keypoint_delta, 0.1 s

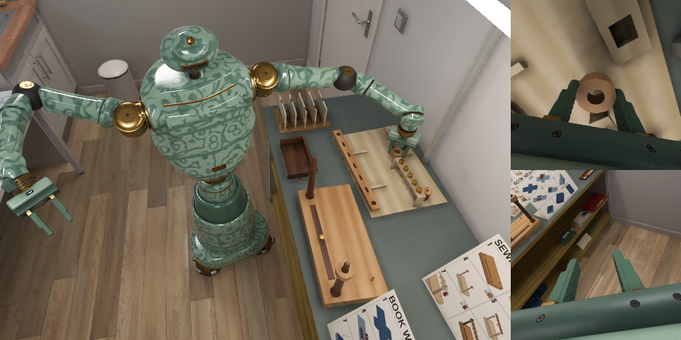R -561 780 447, 63 53 -57, -67 0 -74, 46. L 548 1104 941, 0 100 -1, 86 0 -51, 48. Base. Camera 1173, -3 79 62, 100 4 0

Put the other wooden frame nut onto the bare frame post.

R500500500 L485455493490501506505500495 B500500500
